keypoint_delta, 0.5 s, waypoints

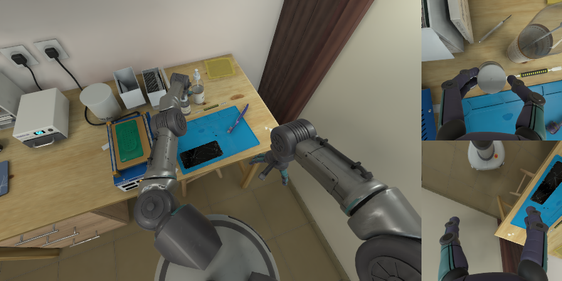R 155 471 184, 0 100 0, -77 0 63, 83, tips 0 -50 96, 8 49 97, -8 49 97. L -128 637 619, -7 89 46, 99 0 16, 37, tips 0 26 96, 8 -21 97, -8 -22 97. Camera 761, 0 86 51, 100 0 0

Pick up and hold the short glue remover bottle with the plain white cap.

L503463481540499506459499492t500520501i500476500m500477500
